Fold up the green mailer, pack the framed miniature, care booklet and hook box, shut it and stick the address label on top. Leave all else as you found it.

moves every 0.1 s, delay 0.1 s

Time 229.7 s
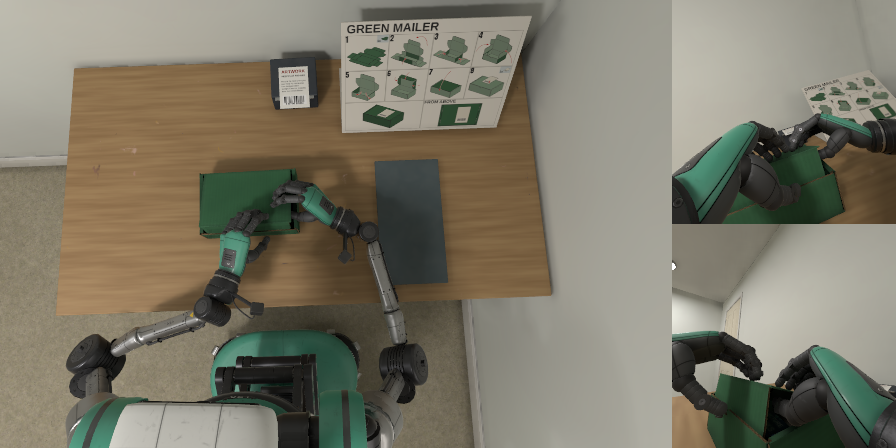C580 R468756306407536504473423559016t514531624i521558625m502564624r488566621l473566609e543771212 L460756291544569557504562421047t515485624i521422626m504422625r488422622l473420609e364765216

R504501500500500500500t501500500i500503501m502500501r500502501l499501500
R510501500t501503500i500501500m502501501
R516501500t501507498i500498499m502500500
R522500501t502512497i499495498m501498499r500498500l500499500e510495498 L501502499r500501500
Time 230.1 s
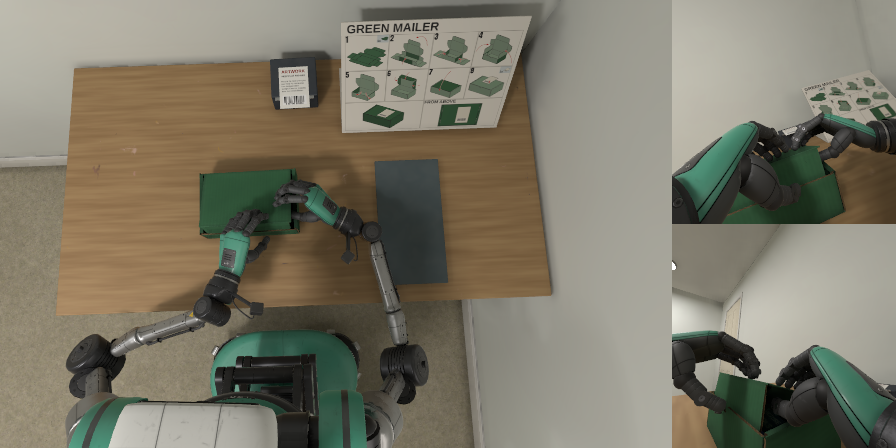C580 R470756306407536504473423558018t514530625i521560625m504565625r488568622l472568609e543771212 L460756291544569557504562421047t515485624i521422626m504422625r488422622l473420609e364765216

R527498502t502512496i499495498 L501505497
R531495502i499494498r500496499 L502511495e499502496
R533491502t501507498i500497499m500499500 L502518494e498503493
R534486502t500503499i500499500 L502521494
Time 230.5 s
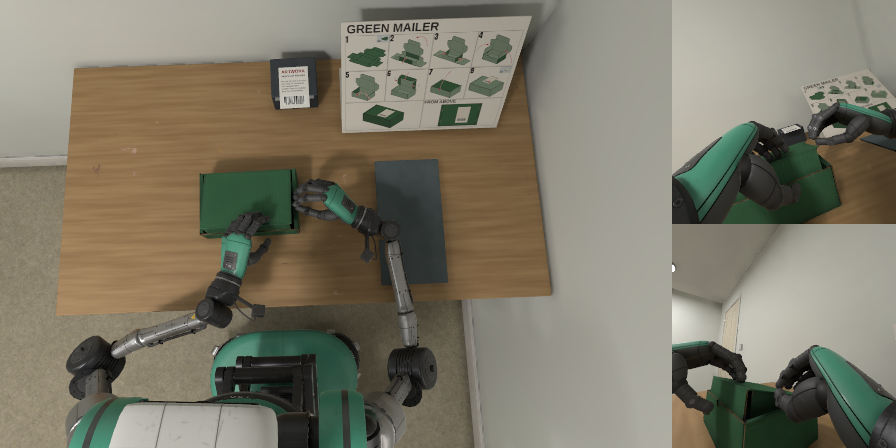C580 R482755306407536505473423559002t516542621i520555623m505563624r488566621l472567609e547768211 L461759290544569557504562421047t515485624i521422626m504422625r488420622l473420609e364765215

R536482502t499490503i501507502m499500501r500499500l500498500 L501521496
R529486502t499492503i501505502m500501501r500497501 L500516498r500503499
R514493501t499490503i501506502m500499501l500498500 L500511499
R503498500r500498500 L500506499
